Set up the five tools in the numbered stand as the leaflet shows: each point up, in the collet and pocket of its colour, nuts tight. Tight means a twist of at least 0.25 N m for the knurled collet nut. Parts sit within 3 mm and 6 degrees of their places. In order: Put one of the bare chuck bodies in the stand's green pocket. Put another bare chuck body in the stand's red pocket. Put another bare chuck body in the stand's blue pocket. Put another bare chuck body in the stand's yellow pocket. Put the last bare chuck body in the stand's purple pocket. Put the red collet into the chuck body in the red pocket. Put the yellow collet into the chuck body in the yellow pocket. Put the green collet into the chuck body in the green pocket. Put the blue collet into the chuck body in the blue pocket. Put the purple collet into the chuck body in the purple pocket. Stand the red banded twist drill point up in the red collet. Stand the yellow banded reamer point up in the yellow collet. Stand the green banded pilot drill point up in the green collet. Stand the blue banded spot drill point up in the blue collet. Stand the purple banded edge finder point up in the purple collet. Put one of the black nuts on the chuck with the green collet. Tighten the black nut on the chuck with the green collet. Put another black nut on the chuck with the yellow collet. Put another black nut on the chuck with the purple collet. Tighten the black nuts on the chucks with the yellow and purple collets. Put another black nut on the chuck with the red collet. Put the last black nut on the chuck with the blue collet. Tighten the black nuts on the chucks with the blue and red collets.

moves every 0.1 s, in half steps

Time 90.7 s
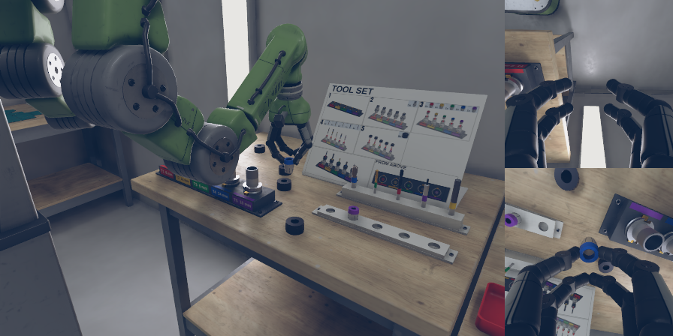C522 R519572446505599513406500535017t519484646i518517646m482506642r482494643e478546381 L391568526509599510425500567042t518529646i518471646m482471647r482529647e391540451

R408474555
R408476553499502502500
R406476553
R406478553
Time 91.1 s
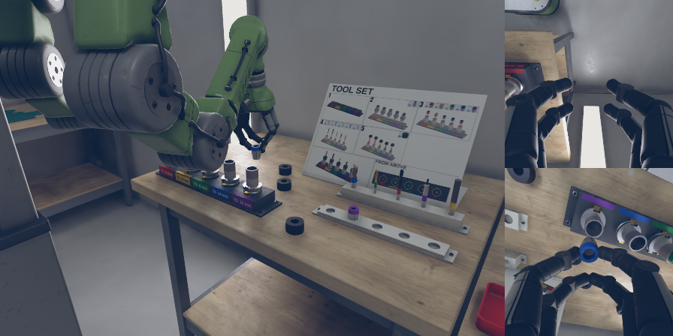C522 R500567458505599512407501536017t519484646i518517646m482506642r482494643e475543386 L391568526509599510425500567042t518529646i518471646m482471647r482529647e391541451

R409488551502500501500
R416502549
R439520536
R465530518501502503500
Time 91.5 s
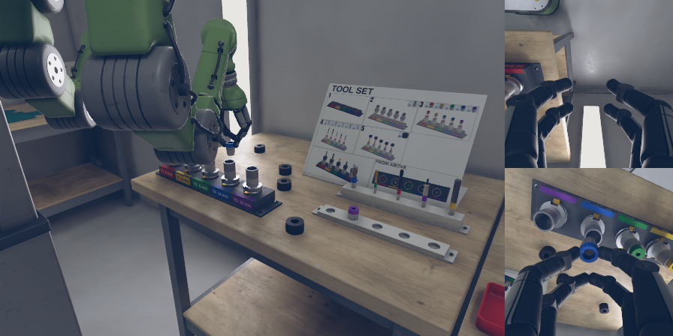C522 R484569467506599512407501536017t519484646i518517646m482506642r482494643e471543392 L391568526509599510425500567042t518529646i518471646m482471647r482529647e391541451

R486522504
hold
R501500496
hold
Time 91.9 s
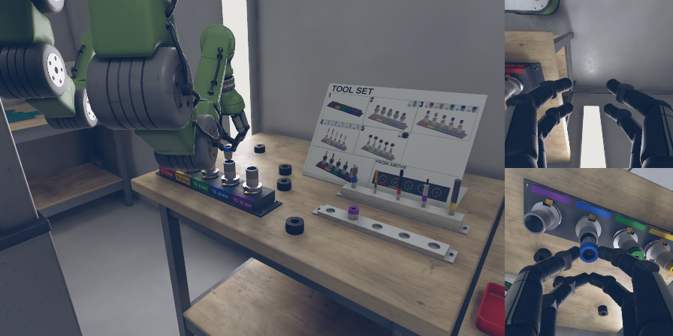C522 R483571468505599513407500537017t519484646i518517646m482506642r482494643e470545393 L391568526509599510425500567042t518529646i518471646m482471647r482529647e391540451

hold
R501504498
R503512499
R503522499
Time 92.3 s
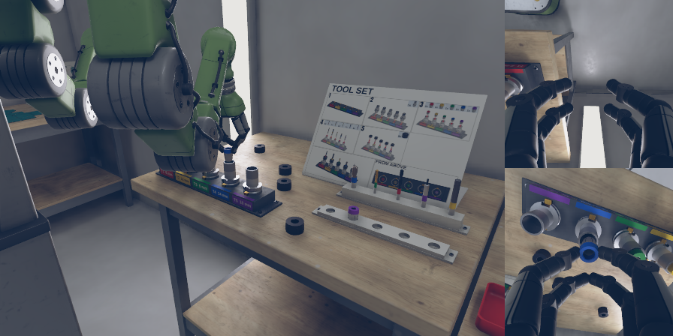C522 R484573468505599513407500537017t519484646i518517646m482506642r482494643e471546392 L391568526509599510425500567042t518529646i518471646m482471647r482529647e391541451

R501528496e498512493
R499528496e499510489
R499524497
R501514498
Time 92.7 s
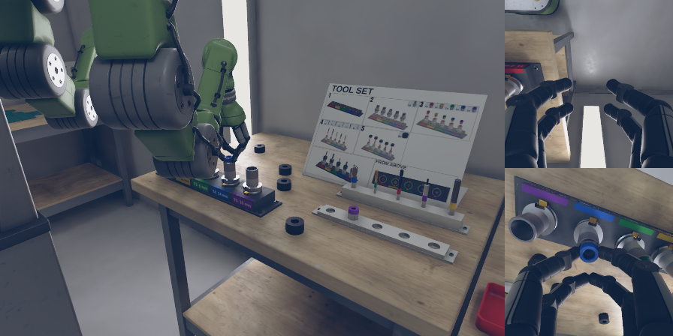C522 R483579468505599513407500537017t519484646i518517646m482506642r482494643e470549391 L391568526509599510425500567042t518529646i518471646m482471647r482529647e391541451

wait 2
R501498496t500510496i500485494m500494497r500506497
Rt500504499i500495499m500498499r500502499
R501496498t500499500i500501500m500501500r500499500
Rt500499500i500501500m500501500r500499500
